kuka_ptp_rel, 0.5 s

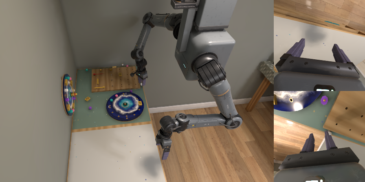R joints 49 66 -100 115 -54 -31 -82, 242 -327 82, -7 -2 -100, 52 -85 -2, 37. L joints -37 10 6 134 11 -93 -6, 246 348 171, 9 18 -98, -7 98 18, 94. Torso joints 778. Base. Camera 499 887 1233, -12 -69 -71, -99 15 3

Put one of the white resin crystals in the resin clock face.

R: PTP_REL {A1 -4.07, A2 3.54, A3 0.27, A4 -5.59, A5 6.30, A6 3.65, A7 5.59}
